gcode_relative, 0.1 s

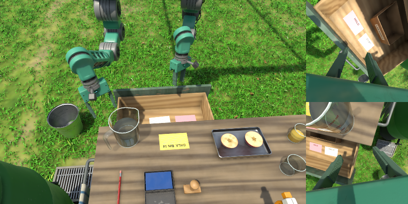R 486 -344 299, 27 14 -95, 28 -96 -6, 87. L 364 50 249, 21 -8 -97, 46 -87 17, 49. Base. Camera 1008 -249 955, -61 15 -78, 25 97 -1

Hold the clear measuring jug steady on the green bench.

T1 G91 G1 X10.6 Y-8.5 Z8.7 A0.2 B-1.2 C2.3 S47.1
T2 G91 G1 X-14.6 Y-3.4 Z-1.4 A1.1 B-1.7 C-3.4 S8.5
